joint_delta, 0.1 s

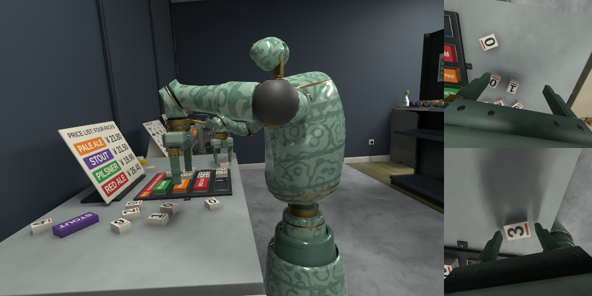R joints 48 54 -46 133 120 -137 -2, 364 -242 884, 0 0 -100, -88 -48 0, 68. L joints 116 80 -98 119 135 -117 78, 401 387 1003, 0 -1 -100, 0 100 -1, 110. Torso joints 284. Base. Camera 206 1041 1188, 12 -98 -18, -99 -11 -7

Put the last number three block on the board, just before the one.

R476494507494472508483500 B500500500
